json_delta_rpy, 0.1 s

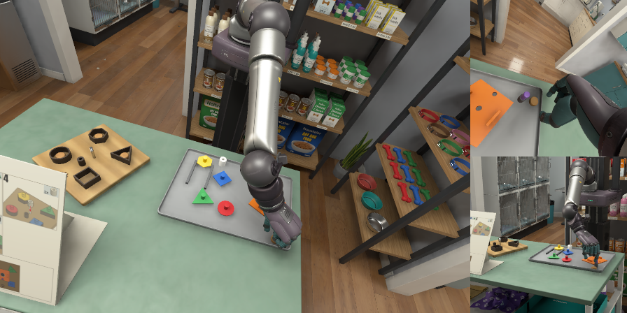R 655 369 64, -2 0 -100, 15 99 0, 23, tips 15 20 124, 15 73 126, 6 44 74, -10 40 66, -22 39 60. Base. Camera 997 253 633, -69 -11 -72, -36 91 21

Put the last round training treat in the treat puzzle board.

{"arm": {"position": {"x": -0.1, "y": 1.0, "z": -0.6}}}
